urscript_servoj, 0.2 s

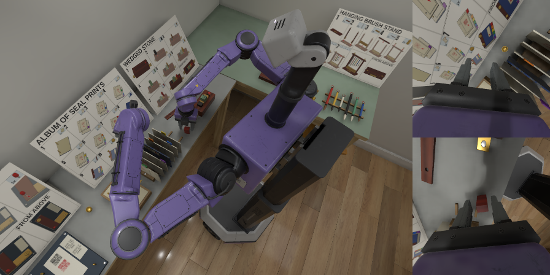R joints 103 4 75 98 75 88 120, 376 88 53, 0 0 -100, -82 -58 0, 44. L joints 146 86 47 132 46 99 -41, 459 342 174, 46 11 -88, -72 -53 -44, 44. Torso joints 656. Base. Camera -43 462 949, 31 -39 -87, -72 -69 5
servoj([1.7897, 0.0673, 1.3077, 1.7170, 1.3117, 1.5396, 2.0958]) # right
rq_move(136) # right
servoj([2.5406, 1.5017, 0.8121, 2.3082, 0.8048, 1.7265, -0.7130]) # left
rq_move(136) # left
set_torso([0.656])
set_base([0.000, 0.000, 0.0000])

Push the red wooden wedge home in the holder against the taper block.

servoj([1.7932, 0.0593, 1.3049, 1.7120, 1.3108, 1.5458, 2.0954]) # right
rq_move(238) # right
set_base([0.000, 0.000, 0.0003])
